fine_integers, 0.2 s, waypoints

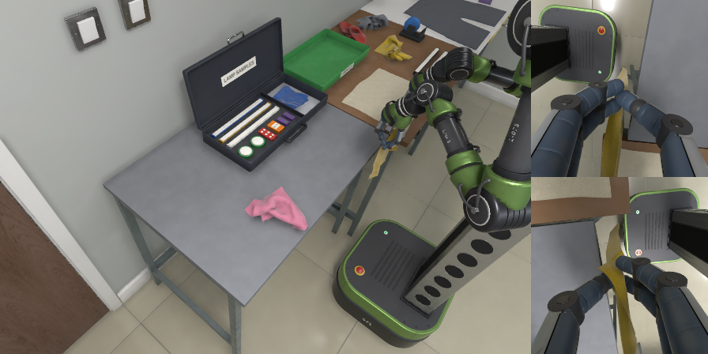R 291 -114 969, -3 0 -100, -100 0 3, 0, tips 0 -6 147, 12 5 148, -12 5 147. L 290 93 970, -3 0 -100, 100 2 -3, 0, tips 0 6 146, 12 -4 147, -12 -5 148. Base. Camera 115 1000 1761, 37 -52 -77, -77 -63 5
29134,-11364,96933,22078,-22016,-402,0,0,-596,14665,1151,469,14835,-1151,453,14744,29029,9318,96970,-21860,-22271,414,0,0,553,14550,1151,-391,14740,-1152,-453,14760,0,0,0

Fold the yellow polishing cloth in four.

31540,-11335,95510,22088,-22023,-410,18,0,749,14009,1151,-766,14259,-1151,-549,14284,31396,9436,95548,-21861,-22278,428,0,0,-647,13992,1151,645,14296,-1152,629,14275,0,-1,-1
